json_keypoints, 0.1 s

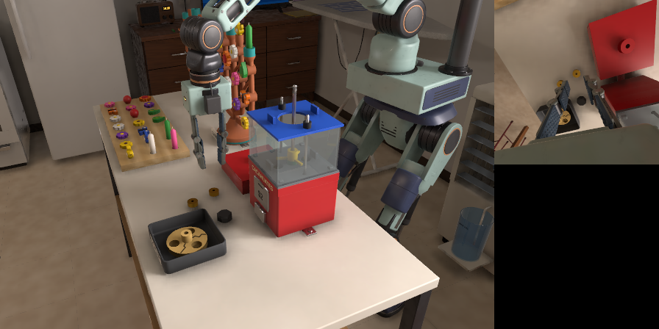R 653 17 108, 1 0 -100, -98 19 0, 36. Base. Camera 1033 771 578, -46 -73 -51, -84 55 -3
{"arm": {"points": [652.6, 16.5, 228.5, 680.7, 11.6, 108.6, 625.8, 22.2, 108.4]}, "base": [0.0, 0.0, 0.000]}

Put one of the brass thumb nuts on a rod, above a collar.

{"arm": {"points": [652.2, 17.0, 192.2, 680.8, 12.0, 72.5, 625.9, 22.4, 72.0]}, "base": [-0.2, 0.0, 0.000]}
